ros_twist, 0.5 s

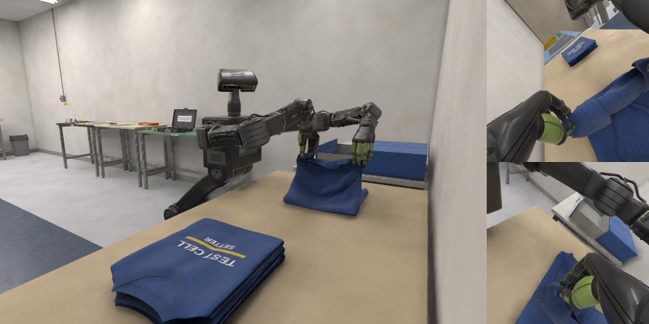R 371 21 984, -1 -10 -99, -1 99 -10, 1, tips 14 33 125, 21 49 125, 2 49 125, -13 48 122, -27 49 110. L 590 17 981, -1 -9 -100, 0 100 -9, 2, tips 17 -43 122, 21 -61 126, 4 -59 126, -13 -52 122, -28 -53 109. Base. Camera 797 -1116 1202, -53 82 -21, 84 54 0

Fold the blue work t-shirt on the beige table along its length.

right_twist: {linear: {x: 0.000, y: 0.003, z: 0.000}, angular: {x: 0.00, y: 0.00, z: 0.00}}
right_gripper: {position: 0.000}
right_thumb: {thumb_x: 0.000, thumb_y: 0.000, thumb_z: 0.000}
right_index: {index_x: 0.000, index_y: 0.000, index_z: 0.000}
right_middle: {middle_x: 0.000, middle_y: 0.000, middle_z: 0.000}
right_ring: {ring_x: 0.000, ring_y: 0.000, ring_z: 0.000}
right_little: {little_x: 0.000, little_y: 0.000, little_z: 0.000}
left_twist: {linear: {x: 0.000, y: 0.003, z: 0.000}, angular: {x: 0.00, y: 0.00, z: 0.00}}
left_gripper: {position: 0.000}
left_thumb: {thumb_x: 0.000, thumb_y: 0.000, thumb_z: 0.000}
left_index: {index_x: 0.000, index_y: 0.000, index_z: 0.000}
left_middle: {middle_x: 0.000, middle_y: 0.000, middle_z: 0.000}
left_ring: {ring_x: 0.000, ring_y: 0.000, ring_z: 0.000}
left_little: {little_x: 0.000, little_y: 0.000, little_z: 0.000}
cmd_vel: {linear: {x: 0.000, y: 0.001}, angular: {z: 0.001}}
